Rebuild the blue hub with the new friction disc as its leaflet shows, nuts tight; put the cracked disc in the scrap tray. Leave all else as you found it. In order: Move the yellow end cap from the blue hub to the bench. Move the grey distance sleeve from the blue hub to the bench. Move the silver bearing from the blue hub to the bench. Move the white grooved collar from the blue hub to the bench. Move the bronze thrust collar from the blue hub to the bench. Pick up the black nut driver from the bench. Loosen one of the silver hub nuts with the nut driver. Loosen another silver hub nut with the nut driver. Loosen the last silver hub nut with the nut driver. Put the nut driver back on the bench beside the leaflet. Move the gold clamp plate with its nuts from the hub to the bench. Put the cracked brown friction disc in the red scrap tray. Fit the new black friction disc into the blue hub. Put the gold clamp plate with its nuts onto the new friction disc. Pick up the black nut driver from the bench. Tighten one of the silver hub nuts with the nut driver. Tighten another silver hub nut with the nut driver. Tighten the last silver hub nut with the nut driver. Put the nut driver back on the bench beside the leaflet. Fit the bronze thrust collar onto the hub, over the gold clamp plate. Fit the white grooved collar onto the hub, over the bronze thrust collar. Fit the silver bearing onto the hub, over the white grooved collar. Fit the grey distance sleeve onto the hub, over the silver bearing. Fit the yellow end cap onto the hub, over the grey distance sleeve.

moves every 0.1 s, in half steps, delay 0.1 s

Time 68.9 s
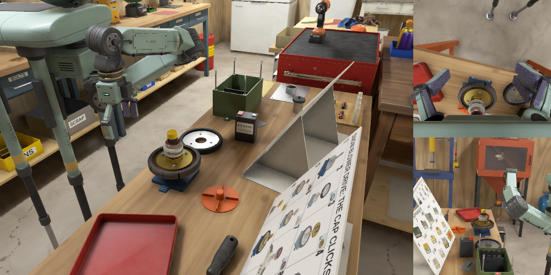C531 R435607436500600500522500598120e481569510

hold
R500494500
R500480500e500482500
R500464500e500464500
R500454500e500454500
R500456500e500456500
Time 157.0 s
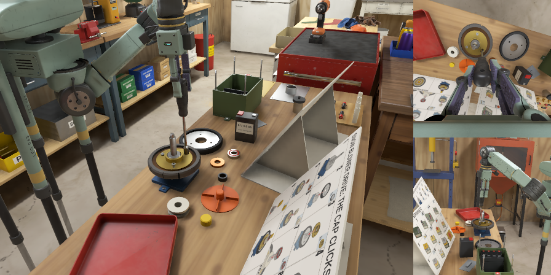C531 R480574428505600499513500599031e455549509

R504498496500384500500e505496483
R506498497500382500500e498490485
R504500498501382499500e495488488
R503500500501384499500e501494490
R503500500503384500500e504498490
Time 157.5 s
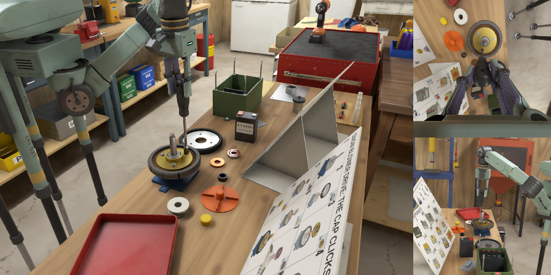C531 R481574427502600504417500556031e455546505

R506500500503380500500e504500490
R506500500503384500500e502500491
R506498503501386501500e501500499
R504498504500382500500e499500504
R503500506500382500500e498500509
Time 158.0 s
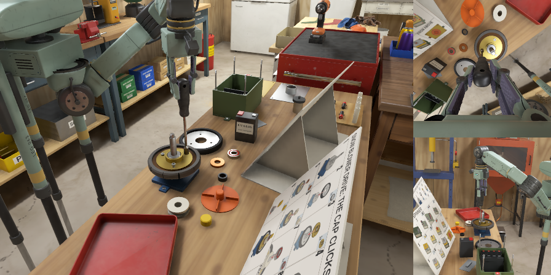C531 R482574427497600505412499452031e456546503

R505500507503382500500e495500512
R502500507501384501500e494500513
R499500507503384500500e491500516
R495498506503384500500e491498516
R496498504503382500500e491498516
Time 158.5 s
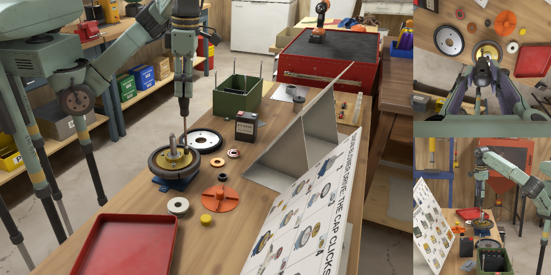C531 R483574429494600499502499400031e455546507

R497498503501382501500e492498515
R497498503501384501500e492498512
R496498502501380501500e492498512
R494498503501390501500e492500512
R495490506499440499500e495502512
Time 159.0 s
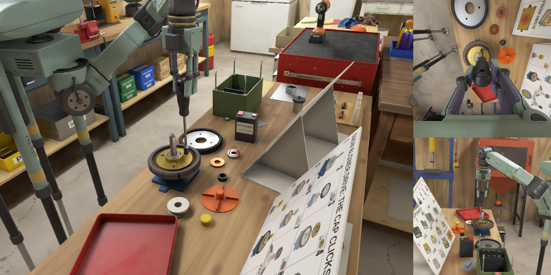C531 R482574430498600495591500458031e452546511

R496482510496494499500
R499486507497552500500
R503496500500594500500
R507500495501612499500
R506500497500616497500e536536476
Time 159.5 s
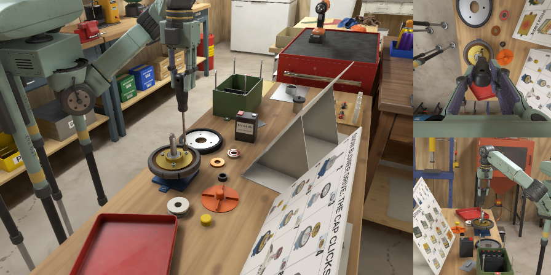C531 R481572431497600493585499448031e456551512

R503500497500618497500e519516479
R503500494500618497500e503494484
R501498493500616497500e495484488
R500498494498614496500e492484490
R498500496498618496500e492484490
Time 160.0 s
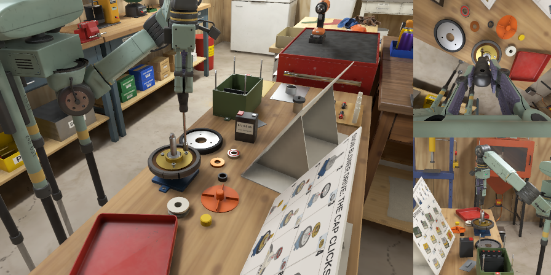C531 R482572430494600498494498400031e460554506

R497500494500616497500e494484492
R497500494500616497500e497488492
R496500496500616497500e498494496
R494498497500618497500e499496499
R494498497500614497500e500500500
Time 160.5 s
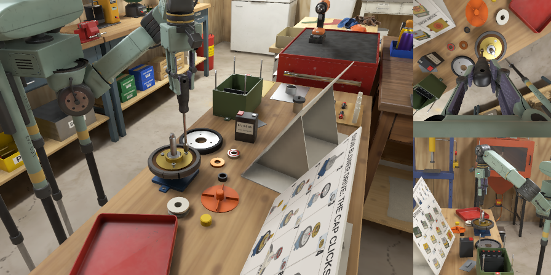C531 R482572428497600502413499451031e459551504

R494500500500618497500e500504503
R493500502501618499500e502508507
R494498503500618497500e503510508
R494498503500618497500e505512510
R496500504501614499500e505514510
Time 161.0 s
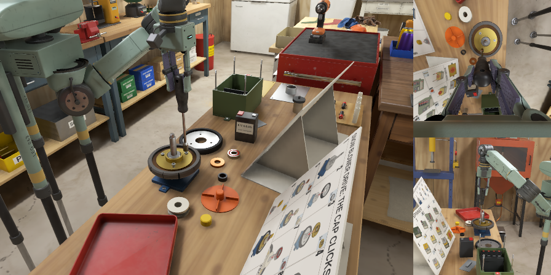C531 R480572428503600502416501555031e459552505

R497500506503618497500e506516511
R500500506500618497500e506518511
R500500506500620497500e505518512
R500500506501618499500e505516510
R500500506501616499500e503514508
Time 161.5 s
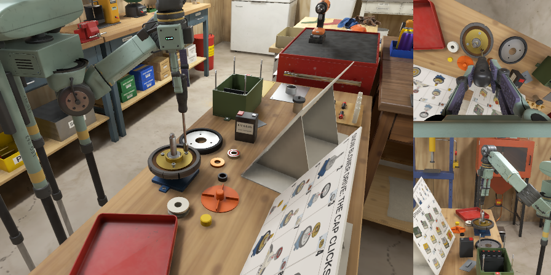C531 R479572430506600496521502598031e461557508

R502500504500616497500e503512508
R503500503500612497500e503508506
R504508498503570500500
R504516493504524501500
R504512493503504500500
